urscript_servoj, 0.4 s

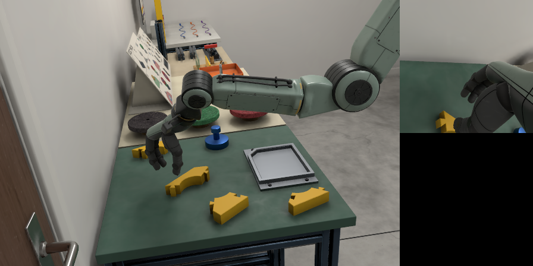R joints -18 25 76 -25 -73 44, 725 135 76, 1 0 -100, 91 -41 1, 43, tips 19 25 148, 31 88 150, 8 87 150, -13 48 80. Torso joints 755. Base. Camera 328 926 582, 31 -85 -43, -95 -30 -10
servoj([-0.3101, 0.4386, 1.3222, -0.4381, -1.2721, 0.7594])
rq_move(160)
set_thumb([0.019, 0.025, 0.148])
set_index([0.031, 0.088, 0.150])
set_middle([0.008, 0.087, 0.150])
set_ring([-0.013, 0.048, 0.080])
set_torso([0.755])
set_base([0.000, 0.000, 0.0000])

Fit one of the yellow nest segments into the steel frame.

servoj([-0.2839, 0.3418, 1.4704, -0.4208, -1.3181, 0.7179])
set_base([0.000, 0.000, -0.0002])
